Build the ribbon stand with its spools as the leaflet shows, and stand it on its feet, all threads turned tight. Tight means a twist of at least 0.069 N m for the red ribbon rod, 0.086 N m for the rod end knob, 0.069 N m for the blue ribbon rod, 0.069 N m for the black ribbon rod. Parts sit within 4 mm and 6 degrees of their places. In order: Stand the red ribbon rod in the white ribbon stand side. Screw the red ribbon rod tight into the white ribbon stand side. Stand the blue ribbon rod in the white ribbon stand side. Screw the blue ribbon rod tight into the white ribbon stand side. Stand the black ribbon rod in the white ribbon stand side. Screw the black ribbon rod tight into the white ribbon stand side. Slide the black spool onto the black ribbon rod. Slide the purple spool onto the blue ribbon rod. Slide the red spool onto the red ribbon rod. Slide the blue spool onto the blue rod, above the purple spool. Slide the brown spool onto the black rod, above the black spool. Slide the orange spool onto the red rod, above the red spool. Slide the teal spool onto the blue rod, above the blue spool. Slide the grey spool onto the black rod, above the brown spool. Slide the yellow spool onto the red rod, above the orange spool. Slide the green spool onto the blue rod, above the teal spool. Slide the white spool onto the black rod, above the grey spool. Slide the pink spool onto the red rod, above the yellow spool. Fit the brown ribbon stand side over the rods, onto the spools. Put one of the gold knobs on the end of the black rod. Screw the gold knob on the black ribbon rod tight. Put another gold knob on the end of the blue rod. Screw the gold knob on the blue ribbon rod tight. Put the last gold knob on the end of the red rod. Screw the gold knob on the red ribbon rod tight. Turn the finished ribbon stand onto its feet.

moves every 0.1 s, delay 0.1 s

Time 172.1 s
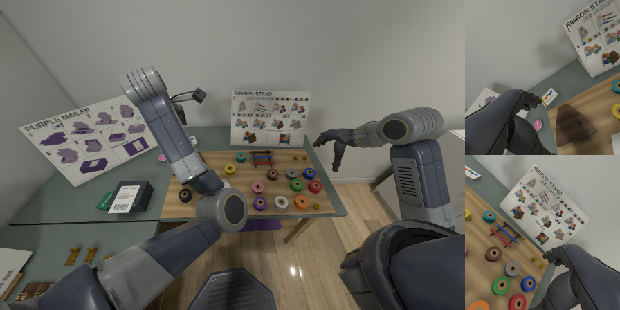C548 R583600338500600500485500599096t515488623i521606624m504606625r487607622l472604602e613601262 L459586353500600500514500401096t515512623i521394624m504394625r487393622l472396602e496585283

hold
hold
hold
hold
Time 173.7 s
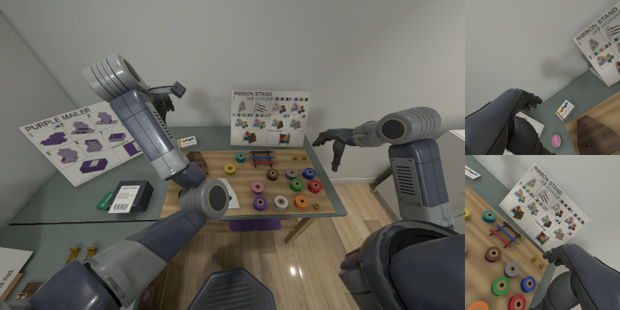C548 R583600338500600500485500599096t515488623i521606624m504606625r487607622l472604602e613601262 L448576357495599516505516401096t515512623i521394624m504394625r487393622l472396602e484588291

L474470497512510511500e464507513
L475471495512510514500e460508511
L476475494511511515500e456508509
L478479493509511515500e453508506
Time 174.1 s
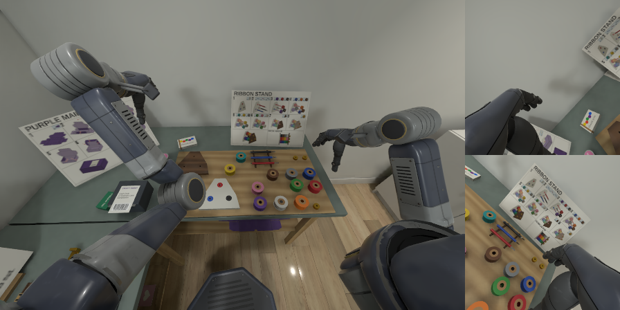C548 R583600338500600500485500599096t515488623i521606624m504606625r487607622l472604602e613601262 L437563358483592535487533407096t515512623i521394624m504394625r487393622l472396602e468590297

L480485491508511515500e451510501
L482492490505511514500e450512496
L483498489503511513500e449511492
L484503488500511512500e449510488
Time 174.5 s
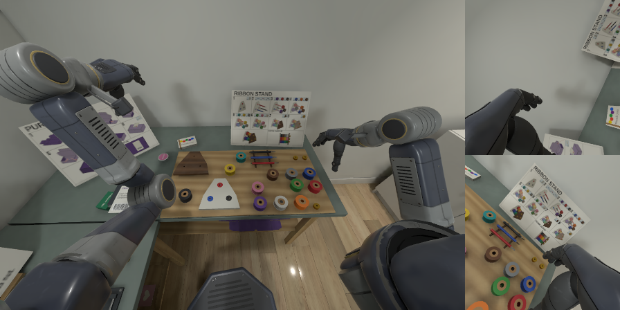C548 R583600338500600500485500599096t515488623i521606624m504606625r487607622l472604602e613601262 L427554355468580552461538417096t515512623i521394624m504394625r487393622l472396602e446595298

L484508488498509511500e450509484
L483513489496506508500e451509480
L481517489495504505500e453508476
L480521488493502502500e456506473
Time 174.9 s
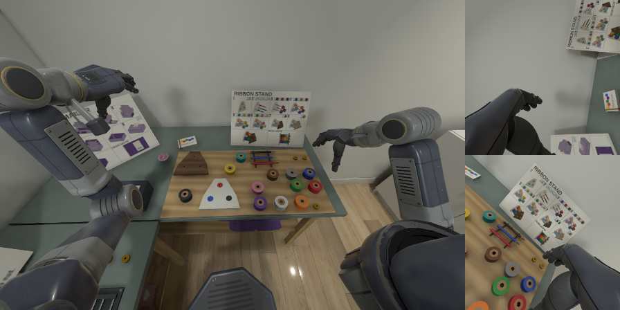C548 R583600338500600500485500599096t515488623i521606624m504606625r487607622l472604602e613601262 L421557352462575555445530422096t515512623i521394624m504394625r487393622l472396602e424599291

L480526487491501500500e458505469
L480530485490501498500e462505467
L481532482489500496500e467505465
L482534480488499494500e471505463
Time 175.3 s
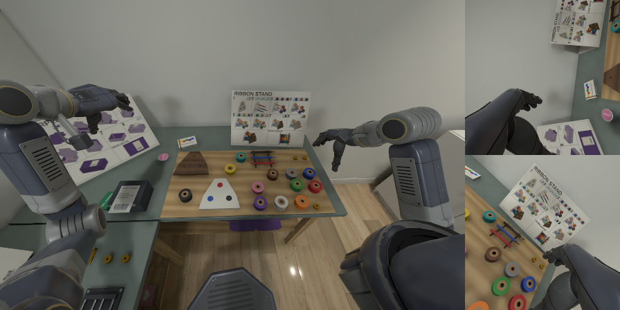C548 R583600338500600500485500599096t515488623i521606624m504606625r487607622l472604602e613601262 L411569345462581545442517420096t515512623i521394624m504394625r487393622l472396602e406601278

L483534478488498492500e475504463
L485534476488498491500e479505463
L488532475489498491500e483504464
L490530475490497490500e487503465
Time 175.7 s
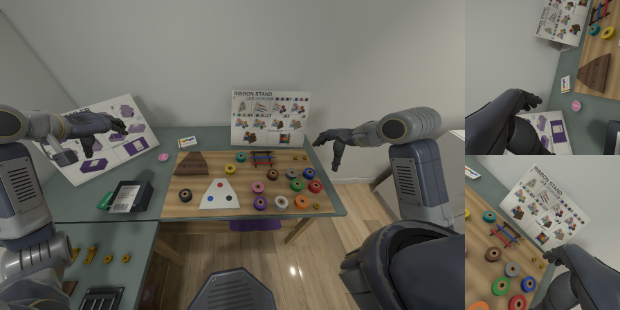C548 R583600338500600500485500599096t515488623i521606624m504606625r487607622l472604602e613601262 L404585336470591529445508417096t515512623i521394624m504394625r487393622l472396602e394603261

L492528475490497490500e490503468
L494525476491497490500e492502471
L496521478492497490500e494502473
L497518480493497491500e496501477
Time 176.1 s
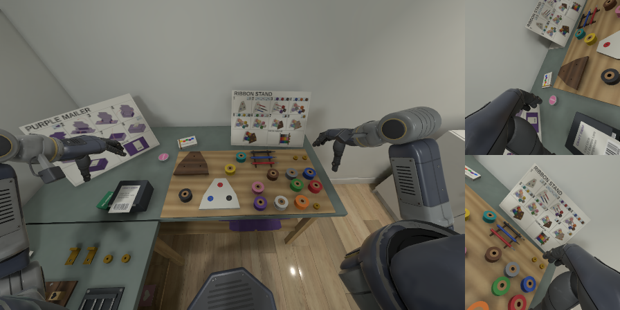C548 R583600338500600500485500599096t515488623i521606624m504606625r487607622l472604602e613601262 L401598325483598513450503414096t515512623i521394624m504394625r487393622l472396602e389605247

L498516482493498492500e498501480
L499513484495498493500e499501483
L500510487496498494500e499501486
L500507490497498496500e499500490
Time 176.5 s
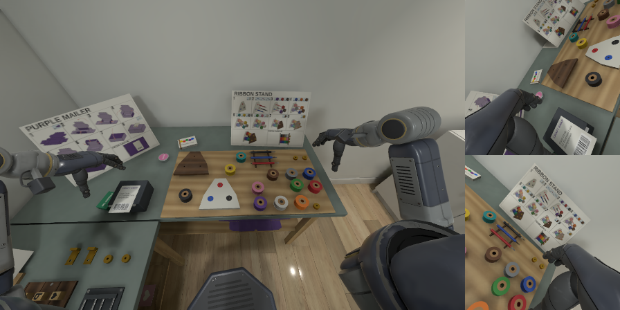C548 R583600338500600500485500599096t515488623i521606624m504606625r487607622l472604602e613601262 L400605316495600503453501412096t515512623i521394624m504394625r487393622l472396602e388606237

L499504493498499497500e500500494
hold
hold
hold
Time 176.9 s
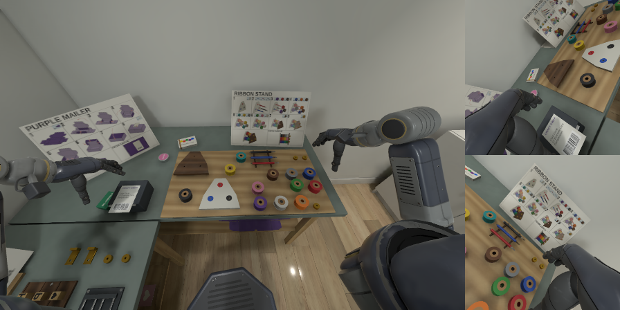C548 R583600338500600500485500599096t515488623i521606624m504606625r487607622l472604602e613601262 L401608314500600500455500411096t515512623i521394624m504394625r487393622l472396602e388606234

hold
hold
L500499498
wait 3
Rm500499500
Ri498500500m500488501r500494501l500499500
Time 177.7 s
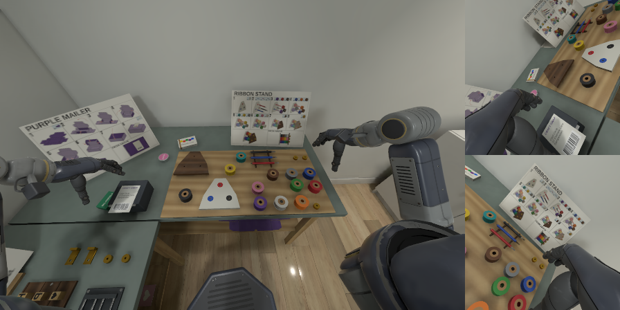C548 R583600338500600500485500599096t515488623i521606624m504606625r487607622l472604602e613601262 L401607313500600500455500411096t515512623i521394624m504394625r487393622l472396602e388606234

Ri496500500m500457488r500467498l502482507
Ri495500500m502442464r502438474l505451500
Rm502456454r502444453l507437475
Ri498500500m502480465r503469452l505456455
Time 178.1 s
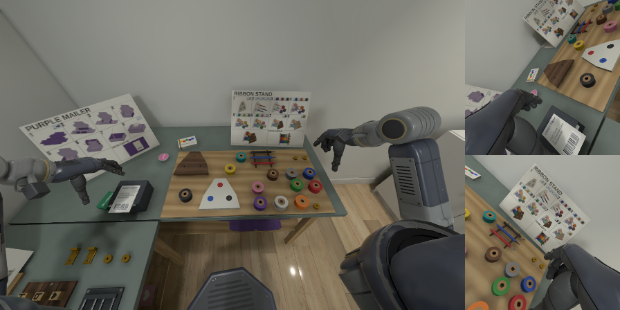C548 R583600338500600500485500599077t515488623i517605624m505554603r487556609l474569608e613601262 L401607313500600500455500411096t515512623i521394624m504394625r487393622l472396602e388606234

Rl503483458
Rm500498493l500499479
Rl501500496
Rm500500497r501500498l501500498 Lt503498501i500498499
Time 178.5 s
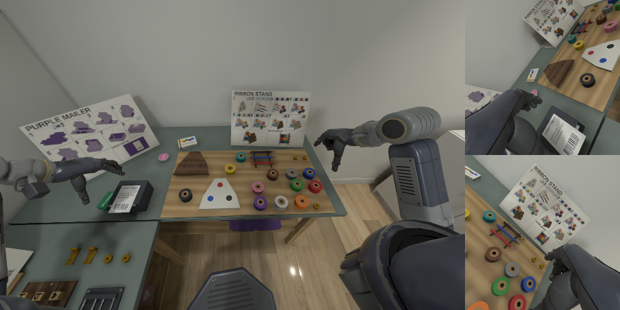C548 R583600338500600500485500599072t515488623i516605624m506544578r490540571l478538562e613601262 L401607313500600500455500411096t515512623i521394624m504394625r487393622l472396602e388606234

Lt530479502i501490496m500493499r500498499
Rr500500498l500501498 Lt555449491i503474485m500482496r499488496l498497498
Rr500500498 Lt556422471i505467477m500468489r497480491l494491493
Lt521411454i505472477m500463480r496468480l490485487
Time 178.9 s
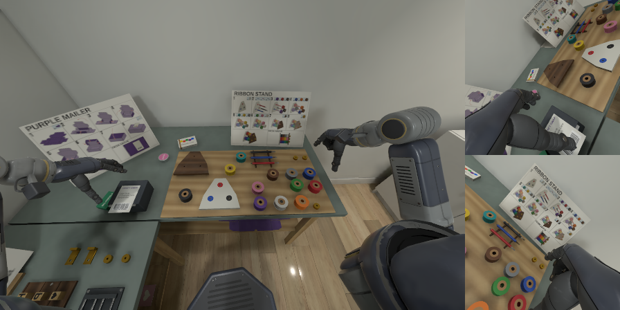C548 R583600338500600500485500599072t515488623i516605624m506544575r490540568l479539560e613601262 L401607313500600500455500411086t558481622i523379617m504381623r487386619l471395602e388606234

Rr500500498 Lt490431460i503482483m500476485r496476482l490482483
Li501492491m500489491l493489488
Lt488488493i500499499m500496496r499499499l498497497
Lt494503504i494520517m500515511r500509508l500501501
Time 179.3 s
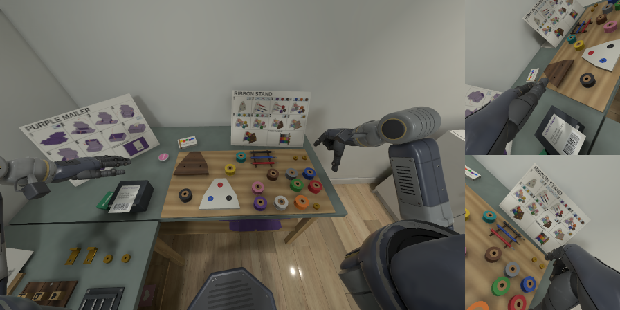C548 R583600338500600500485500599072t515488623i516605624m506544575r490540566l479539560e613601262 L401607313500600500455500411031t563400576i526359600m504351606r483358600l461379587e388606234

Lt492518511i491552528m500563519r502540520l501516512
Lt484532512i491578523m501598491r505584504l509558513
Lt472542503i497570509m502585456r507589462l515578485
Lt471539495i500540499m502543451r505557448l513561460
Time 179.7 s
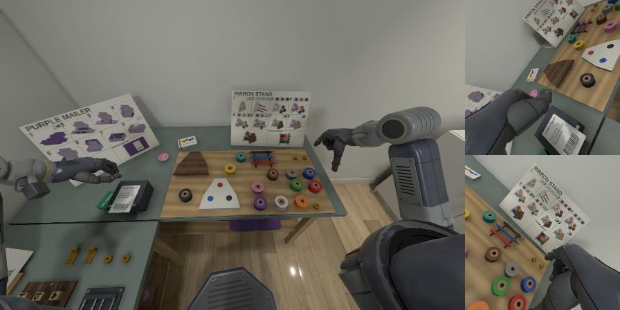C548 R583600338500600500485500599072t515488623i516605624m506544575r490540566l479539560e613601262 L401607313500600500455500411000t548422588i516421629m504434615r486424618l466418605e388606234

Lt479525494r503517460l510525463
Lt490512496i500506498
Lt495503497i500507498r500500495l501500494
R497503502500500501500t500507502i500493502 L505501499501501499500t497503497r500500498l500500495
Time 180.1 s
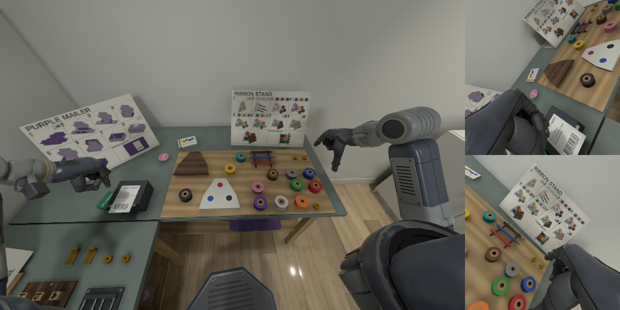C548 R583600338500600500485500599072t515488623i516605624m506544575r490540566l479539560e613601262 L401607313500600500455500411000t524453582i517449626m506456575r490460568l477462564e388606234

R491512509500501503500t500512501i500489501 L516506501502503497500t498502498
R483522518500502506500t500511501i500488501 L529512503505506495500
R475530527499503509500t500511500i500488500 L541518504507509493500
R471536532499503511500t500510500i500488500 L549521505508511492500e528528496
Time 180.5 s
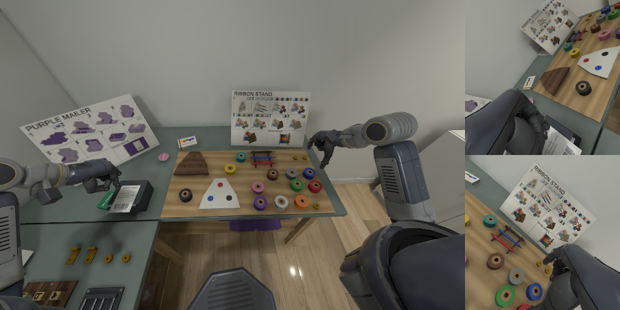C548 R578607345493600499487500599054t515499625i516593625m506544575r490540566l479539560e610605264 L410611315506600505449507414000t521456580i517452625m506456575r490460566l477461559e392611234

R469539534500503511500t500512500i500488500 L553523506509512491500e532528495
R469540533500504511500t500511500i500488500 L553523505509512490500
R469540533500504511500t500510500i500488500 L553523505509512490500
R469539533500504511500t500510500i500488500e481511512 L553523505509512491500
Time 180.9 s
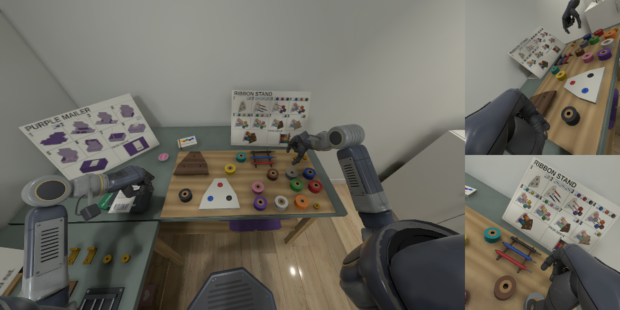C548 R563624360476597498492500600033t515512625i516578626m506544575r490540566l479539560e601613270 L434621318521596515437526427000t521456580i517452625m506456575r490460566l477462559e406623232

R470538532500503511500t500509500i500490500 L552523505509512491500
R474532528500503510500t500509500i499495500 L552523506509512490500
R481523520501503507500t500502499i500496499 L553523506509512490500
R489514512501502504500t501516496i502482495m500500498r500501498l500500498 L552523505509512491500e527507497
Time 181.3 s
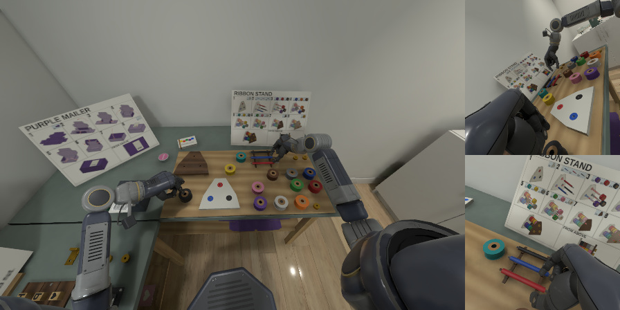C548 R551640373462592498496501600017t515523625i515567626m506544575r490540566l479539560e593616275 L458632321539589522430544444000t521456580i517452625m506456575r490460566l477462559e424632230

R495505505t500504500i500499500m501500500r500501500l501500500 L552523505509512491500
Rt501512497i501490497m500500499r500501499l500500499 L549524505509511491500
Rt499496501i498509502m500500501r500500501l500500501 L543524505508510492500
Rt499497501 L532524504506507494500
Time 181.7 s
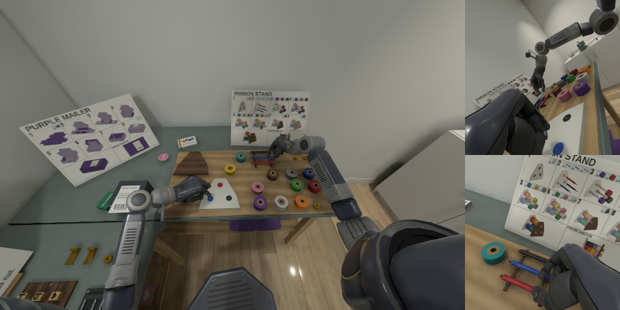C548 R548642375459591499498500600003t516533623i516558623m506544574r490541565l479539559e590617277 L481642323554580525429560464000t521456580i517452625m506456575r490460566l477462559e434634230

R500499499 L515523501503503497500
L504517499
L500507499
L499501499500500500500
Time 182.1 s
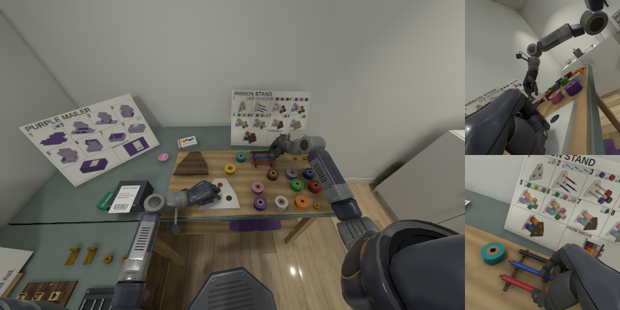C548 R549642375459591499498500600012t515528624i515565625m506544574r490540566l479539560e590617277 L488651324559577525430564469000t521456580i517452625m506456575r490460566l477462559e436635230

hold
hold
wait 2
R499498498
hold
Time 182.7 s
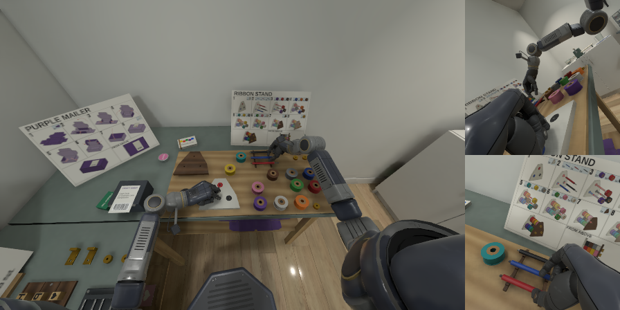C548 R549642375459591499498500600012t515528624i515565625m506544574r490540566l479539560e590617277 L488651324559577525430564469000t521456580i517452625m506456575r490460566l477462559e436635230

hold
R500499499
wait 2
L499502499
L499505499
L500505499
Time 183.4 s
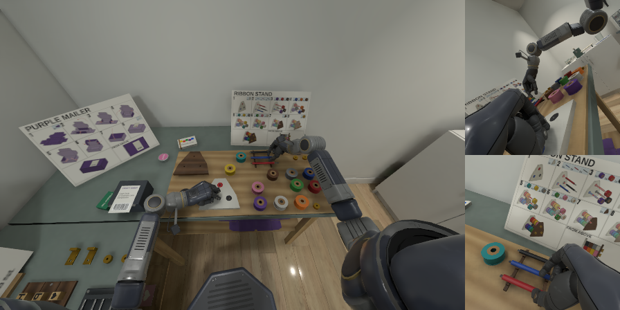C548 R549642375459591499498500600012t515528624i515565625m506544574r490540566l479539560e590617277 L487651324559577525430564469000t521456580i517452625m506456575r490460566l477462559e436635230

L500505499
L500505499
L500506499
L500507499
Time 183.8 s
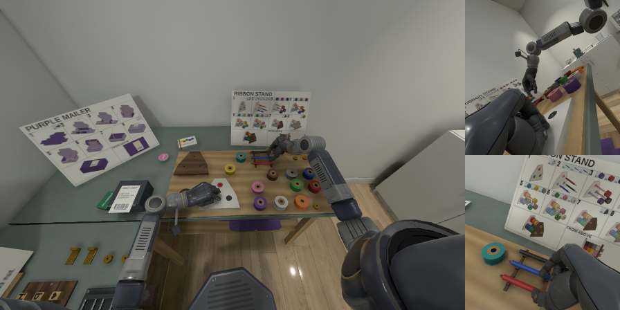C548 R549642375460591499498500600012t515528624i515565625m506544574r490540566l479539560e590617277 L487653325559576526430565469000t521456580i517451625m506456575r490460566l477462559e436635231

L500508499
hold
Li501504499
hold
Li501505498
R500501500 Li501506498
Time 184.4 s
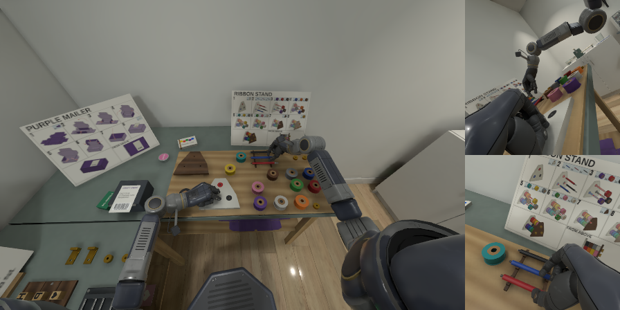C548 R549642375460591499498500600012t515528624i515565625m506544574r490540566l479539560e590617277 L487653325560576526430565470000t521456580i517449626m506456575r490460566l477462559e436635231

R500510499 L502508500
R500521499 L502509500i501509497
R500525500 Li501506498
R499523500 Li501507498
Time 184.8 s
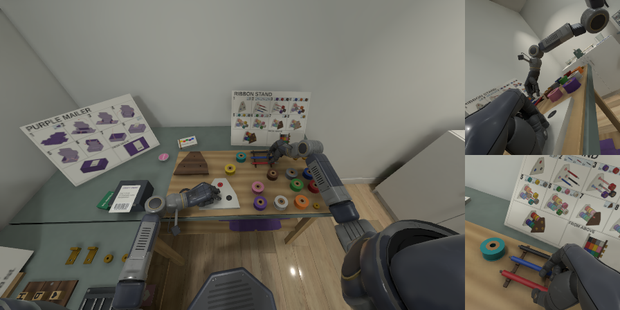C547 R549647375459591499498500600012t515528624i515565625m506544574r490540566l479539560e589619276 L487653325560576526430565470000t521456580i517449625m506456575r490460566l477462559e436635231

R500514500 Li501508497
hold
Li501509497
Li501508497
hold
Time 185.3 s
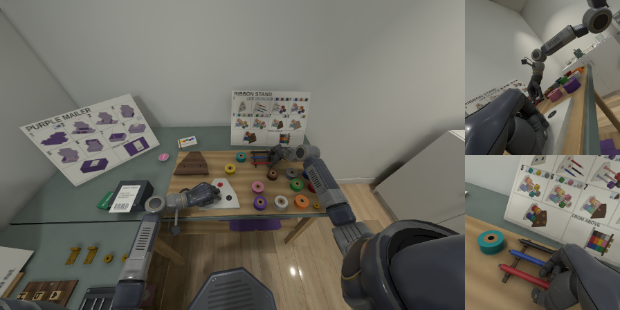C547 R549653376459591499498500600012t515528624i515565625m506544574r490540566l479539560e587620275 L487653325560576526430565470000t521456580i517450625m506456575r490460566l477462559e436635231

Li502510497
R500500500
hold
R500500500
L501510499
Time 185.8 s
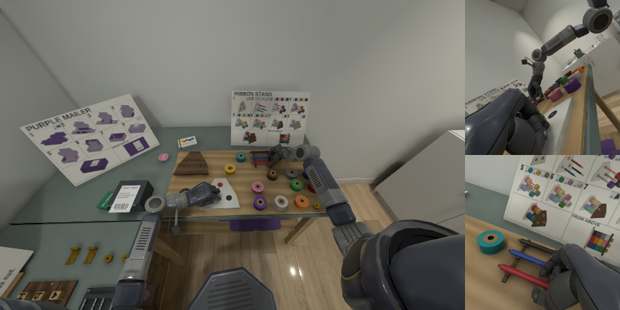C547 R549653376459591499498500600012t515528624i515565625m506544574r490540566l479539560e587620275 L487653325560576526431565470000t521456580i518451625m506456575r490460566l477462559e436635231

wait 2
Rt500505500i500496500
hold
Rt500505500
Rt500504500i500496500
Rt500504500i500496500
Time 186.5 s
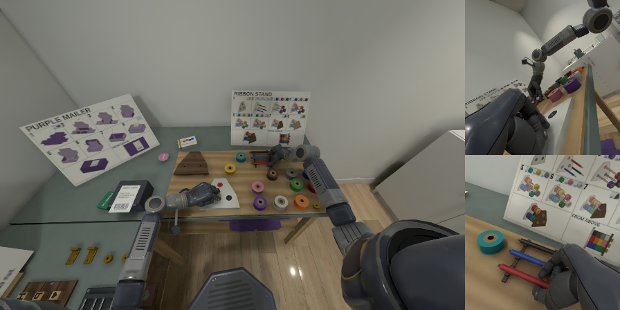C547 R549653376459591499498500600005t515533624i515562625m506544574r490540566l479539560e587620275 L487653325560576526431565470000t521456580i518451625m506456575r490460566l477462559e436635231

Rt500504500i500496500
Rt500499500i500495500
Rt501504499i501496499
Rt501510497i502491497m500500497r500500497l500500498
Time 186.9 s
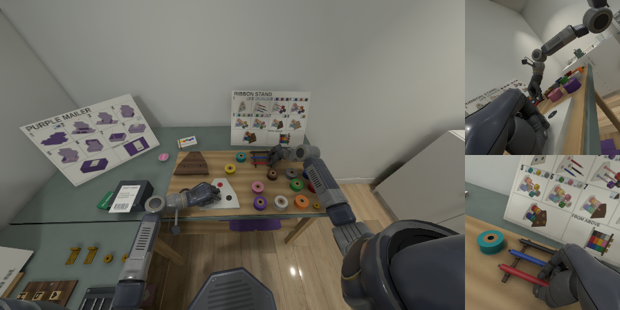C547 R549653376459591499498500600002t515535625i516559626m506544574r490540566l479539560e587620275 L487653325560576526431565470000t521456580i518451625m506456575r490460566l477462559e436635231

Rt502517494i503487494l501500497 Li500509497
Ri502487494m500500497r500500497
R499498500t501517494i502486494m500500497r500500497l501501497 Li501510496
R498487499501497499500t501516495m500500497r500500497e506495503 Li502511496
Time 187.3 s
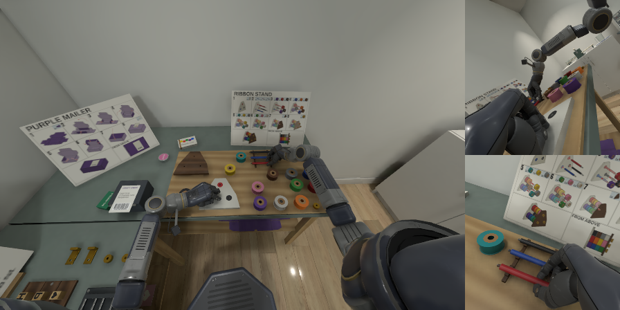C547 R549653376460591499498500600000t515536624i517558625m506544572r490540564l479539557e587620275 L487653325560576526431565470000t521456580i517451625m506456575r490460566l477462559e436635231

R495477498503493497500t501515495i502485495m500500497r500500497l500500498e509492505
R487479493507484493500t502515495m500500497r500500497l500500498e507494504 Li502512495
R479485489511475489500e505495503 Li502512495
R476489487512471487500m500500497r500501497l500501498e505494504 Li502512495
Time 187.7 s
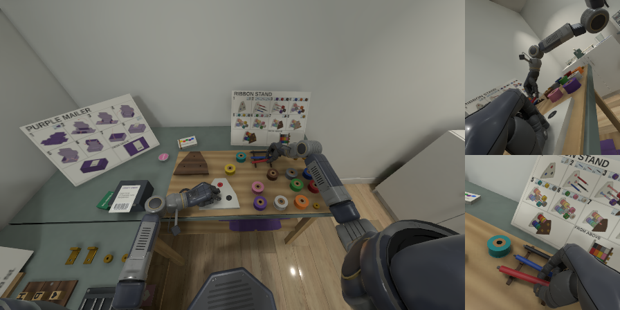C547 R546646374465594499485495599000t514537624i516558625m506544568r490540560l479540554e590618276 L487653325560576526431565470000t521456580i517451625m506456575r490460566l477462559e436635231

R475490487513470487500e505493505
R475490486513470487500m500500497l500501498e505493507 Li502513495
R476490486513470486500m500500497r499501499e505492509
R476491486513470486500e504490510 Li502514494
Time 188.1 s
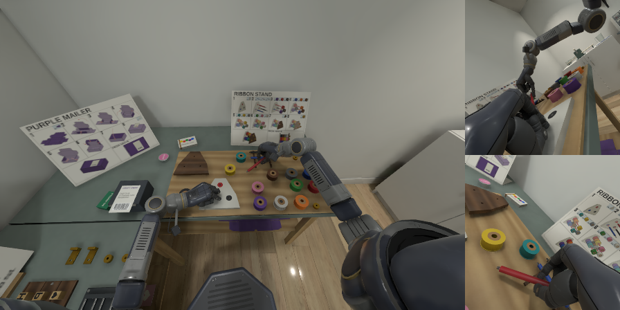C547 R536642369484598507441485580000t515537624i516558625m506544565r491541557l479541552e592615278 L487653325560576526431565470000t521456580i517450625m506456575r490460566l477462559e436635231

R476491485513470487500e504489511
R476491485513469488500t503515495m500501499r500501499l500501499
R476491485514469490500
R476491485515469494500 Li503514494
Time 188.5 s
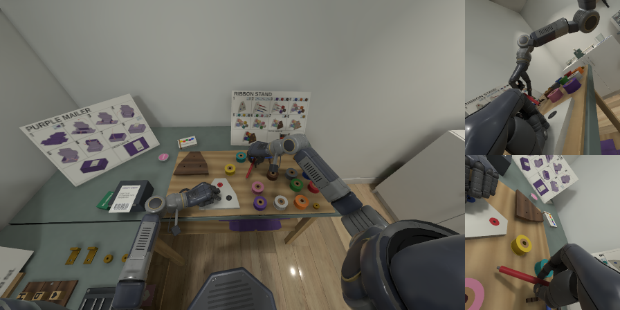C547 R526638363498597523410488541000t515537624i516558625m507544563r490542556l478541551e594611283 L487653325560576526431565470000t521456580i517451625m506456575r490460566l477462559e436635231

R477491484515469497500
R478491484516469500500 Li503515494
R479491485517469504500
R481492487516469508500
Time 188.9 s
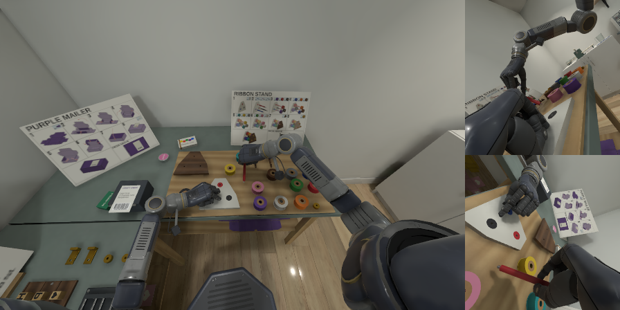C547 R515633357488590542401490492000t515537624i516558625m507545562r490542556l478542550e594610284 L487653325560576526431565470000t521456580i517451625m506456575r490460566l477462559e436635231

R482493488516470510500e494506499
R481493487515470511500e492504503
R481493488515470511500e489502508 L500510499
R480493489515469511500e487500513
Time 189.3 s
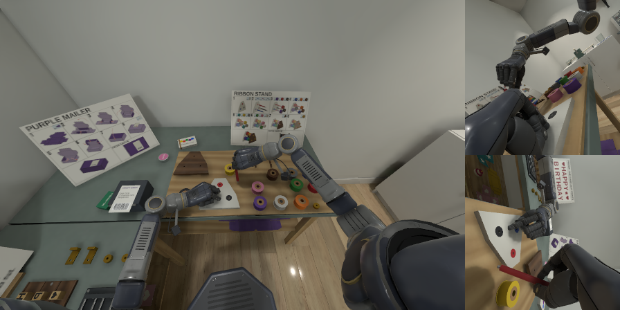C547 R507630352459576550414485452000t515537624i516558625m507545562r490542556l478542550e591613283 L487653325560576526431565470000t521456580i517452625m506456575r490460566l477462559e436635231

R480493489515469512500e485497518
R480493490515470512500e483494521
R481495491515471511500e482491523
R483501492513476508500e483492520
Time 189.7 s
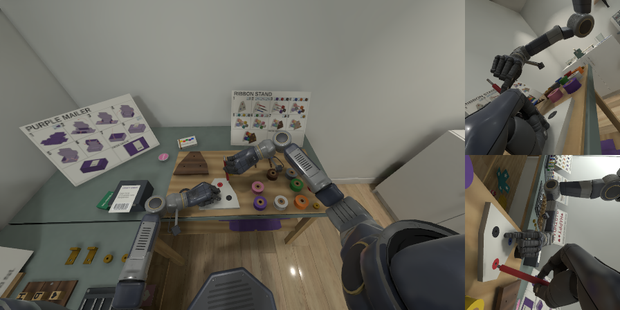C547 R496625346423553535453490412000t515537624i516558625m507545562r490542556l478542550e585612290 L487653325560576526431565470000t521456580i517452625m506456575r490460566l477462559e436635231

R487508494509483506500e485495514
R493514497505491504500
R498516499502497501500
R500511499
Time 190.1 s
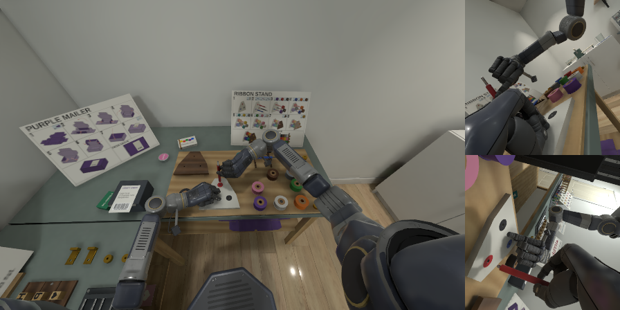C548 R490627343411541520478499402000t515537624i516558625m507545562r490542556l478542550e579610296 L487653325560576526431565470000t521456580i517452625m506456575r490460566l477462559e436635231

hold
hold
hold
R499501500 Li503513494
R499503499
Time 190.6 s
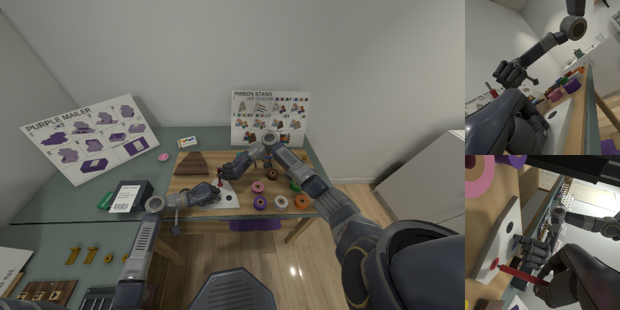C548 R490630343411540519479500402000t515537624i516558625m507545562r490542556l478542550e578611296 L487653325560576526431565470000t521456580i517452625m506456575r490460566l477462559e436635231

Li502512495
R500501499
hold
L501510497i497512494
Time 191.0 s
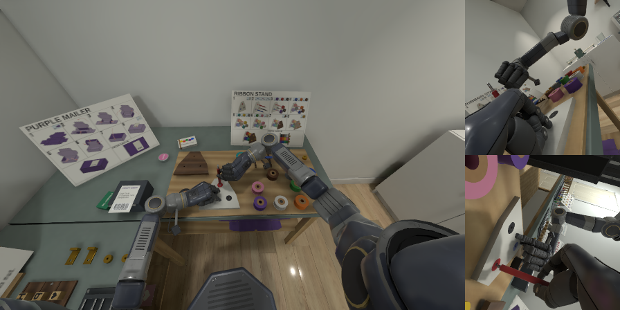C548 R490632342411541519479500402000t515537624i516558625m507545562r490542556l478542550e578611295 L487653325560576527431565469000t521456580i524454624m506456575r490460566l477462559e436635231

Li495510495
Li497511494
Li502510495
R499501500 Li502509496
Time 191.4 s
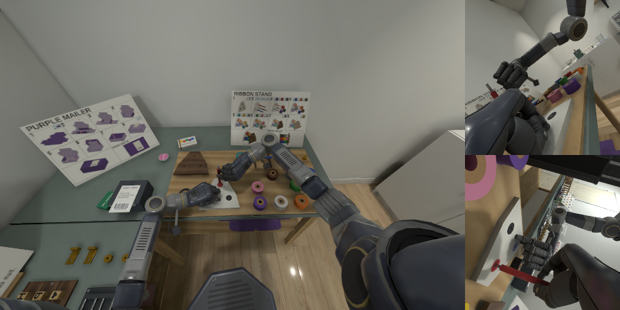C547 R490631343411540519479500402000t515537624i516558625m507545562r490542556l478542550e578611296 L488653325560576526431565470000t521456580i518454624m506456575r490460566l477462559e436635231

Li501509496
R499502499 Li500509496
R500503499 Li501509495
R500503500 Li501510495
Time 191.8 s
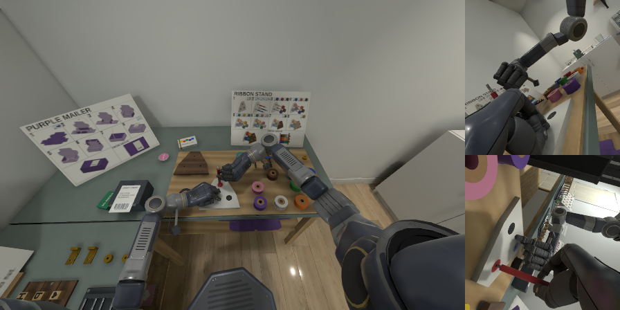C547 R490632342411541519479500402000t515537624i516558625m507545562r490542556l478542550e578611296 L488653325560576526430565470000t521456580i517452625m506456575r490460566l477462559e436635231

R500503500
R500502500 L500510501i499507497
R500501500 Li502511496
Li499507497
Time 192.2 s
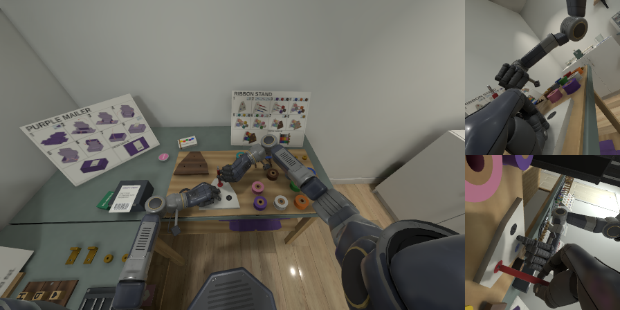C547 R490633343411541519479500402000t515537624i516558625m507545562r490542556l478542550e578612296 L488653325560576526431565470000t521456580i517451624m506456575r490460566l477462559e436635231

Li500508497
Li501510496
Li501509496
Rt501508498i501493498 Li501511496
Rt499500500i500499500
